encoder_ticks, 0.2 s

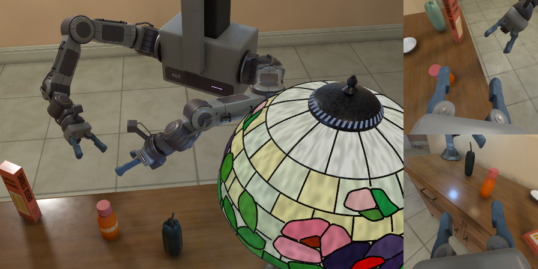R joints 126 27 7 88 -52 -20 95, 506 -126 123, 36 87 -35, 90 -21 39, 72. L joints 111 26 79 69 40 -33 70, 542 37 184, 28 -74 -61, -96 -17 -24, 72. Torso joints 307. Base. Camera 1141 577 983, -66 -35 -67, -46 89 -1
3482,2356,2130,3045,1456,1818,3128,72,3307,2345,2952,2832,2499,1667,2840,72,307,0,0,2048

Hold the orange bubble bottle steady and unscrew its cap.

3436,2357,2190,3065,1485,1948,3178,72,3262,2365,2992,2829,2471,1739,2922,72,307,0,0,2048
